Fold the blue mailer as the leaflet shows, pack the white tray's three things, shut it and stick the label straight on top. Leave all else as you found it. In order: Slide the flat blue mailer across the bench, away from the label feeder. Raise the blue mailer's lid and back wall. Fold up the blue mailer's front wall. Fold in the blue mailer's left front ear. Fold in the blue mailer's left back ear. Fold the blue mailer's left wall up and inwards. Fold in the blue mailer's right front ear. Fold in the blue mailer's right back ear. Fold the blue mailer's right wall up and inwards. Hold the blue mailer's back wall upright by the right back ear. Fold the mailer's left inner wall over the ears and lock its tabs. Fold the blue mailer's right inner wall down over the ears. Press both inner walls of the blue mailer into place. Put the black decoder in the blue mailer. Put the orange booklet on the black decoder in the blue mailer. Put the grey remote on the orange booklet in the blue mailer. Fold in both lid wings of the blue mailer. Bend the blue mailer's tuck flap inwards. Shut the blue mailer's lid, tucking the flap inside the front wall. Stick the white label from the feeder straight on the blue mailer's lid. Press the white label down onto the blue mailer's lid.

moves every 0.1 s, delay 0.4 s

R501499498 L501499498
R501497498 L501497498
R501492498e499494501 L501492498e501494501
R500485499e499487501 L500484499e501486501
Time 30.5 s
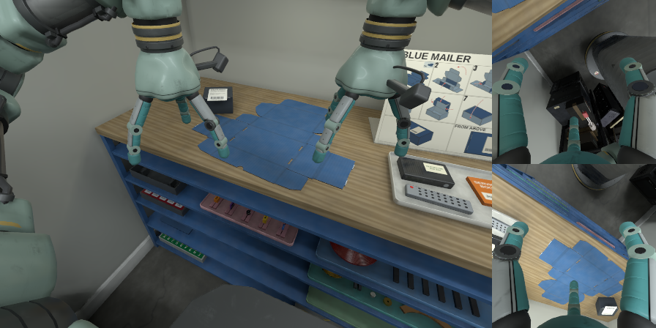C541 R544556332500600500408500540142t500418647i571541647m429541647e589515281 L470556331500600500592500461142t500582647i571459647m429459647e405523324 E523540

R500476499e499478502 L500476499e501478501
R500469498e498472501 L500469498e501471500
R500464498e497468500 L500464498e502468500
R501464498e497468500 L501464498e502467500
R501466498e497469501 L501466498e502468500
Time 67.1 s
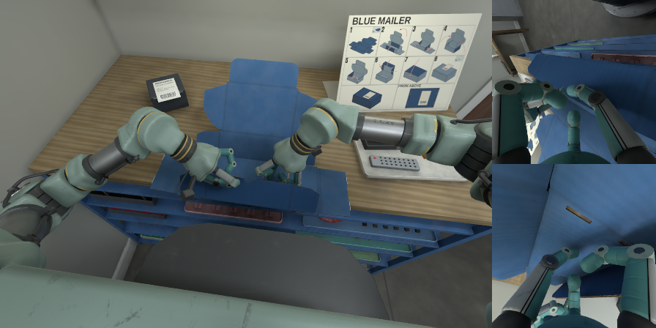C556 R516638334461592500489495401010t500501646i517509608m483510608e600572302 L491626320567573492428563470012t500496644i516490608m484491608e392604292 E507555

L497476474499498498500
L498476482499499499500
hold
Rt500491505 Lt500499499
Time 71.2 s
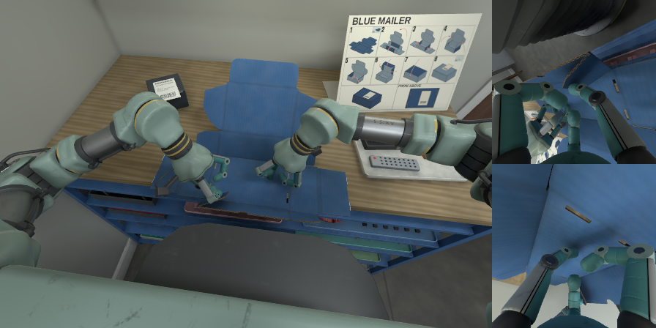C556 R516638333461592500489495401010t500500646i517509608m483510608e600572302 L480624315544587479412547510010t500499646i516490608m484491608e392594301 E507555

Rt500490505 L449499559527533479500
L450513562528534481500
L454524564529533482500
L461532566529532483500
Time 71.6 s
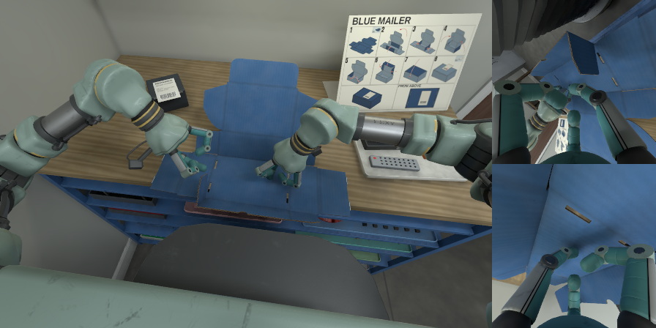C556 R516638333462592500489495401010t500500646i517509608m483510608e601572302 L468610328556581485426558534010t500500646i516490608m484491608e381584297 E507555

L473541566529530485500e527503529
Rt500491505 L487549565527528487500
L506552558524523490500
L529549545520519492500
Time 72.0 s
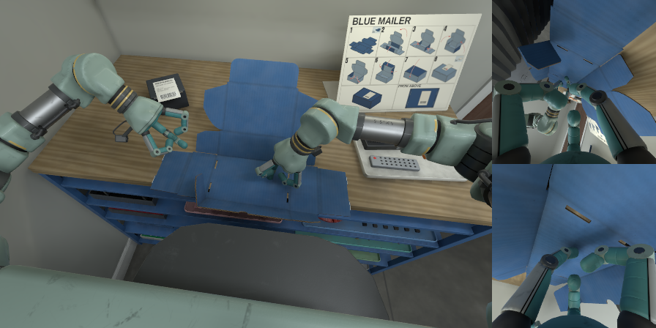C556 R516638333462592500489495401010t500500646i517509608m483510608e601572302 L455614345566574485453556568010t500500646i516490608m484491608e379582295 E507555

L544538526515514495500
L543517503510509496500
L531497483506505497500
L514483469504502496500
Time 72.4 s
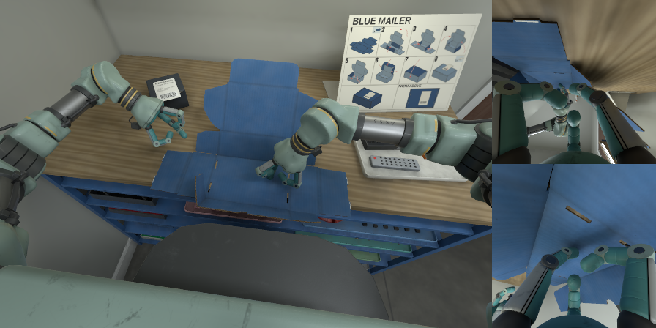C556 R516638333462592500489495401010t500501646i517509608m483510608e601571302 L451628365572567484483539590010t500500646i516490608m484491608e389583304 E507555

L503478462501498497500
Rt500490505 L501481457493489503500
L504485457485479508500t500499500
L508489462477473510500
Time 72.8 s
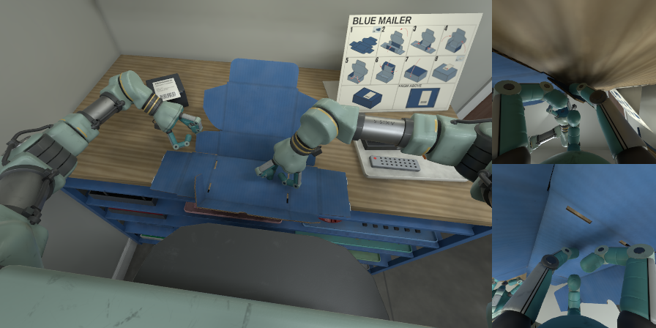C556 R516638333461592500489495401010t500501646i517509608m483510608e600571302 L462633365574565484495530595010t500500647i516490608m484491608e396588307 E507555

L513491469474469510500t500498499
Rt500490505 L521491476472467509500t500497499
L529490483474465510500
L537489491477464513500t500497499e516506513
